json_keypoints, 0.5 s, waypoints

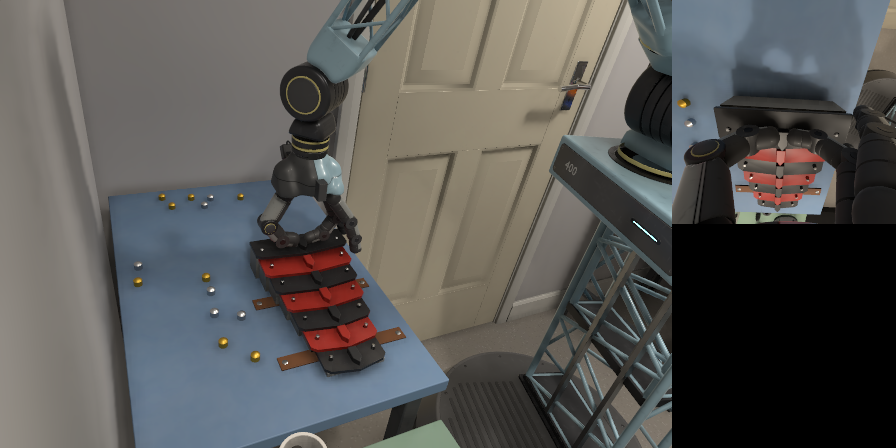R 657 -33 59, 0 1 -100, -96 -29 0, 8, tips 0 -17 157, 30 99 175, 0 14 159, -30 94 176. Camera 743 665 555, -17 -83 -54, -99 13 11
{"arm": {"points": [657.3, -34.7, 178.9, 670.1, -29.0, 58.9, 643.7, -37.2, 58.9], "thumb": [0.0, -17.4, 156.7], "index": [30.3, 98.8, 175.2], "middle": [0.0, 13.5, 159.1], "ring": [-30.3, 94.2, 176.4]}}

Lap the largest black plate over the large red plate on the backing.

{"arm": {"points": [657.2, -34.4, 175.0, 671.4, -28.5, 55.1, 642.6, -37.3, 55.0], "thumb": [0.0, -19.1, 156.7], "index": [30.3, 99.5, 174.8], "middle": [0.0, 14.8, 159.1]}}
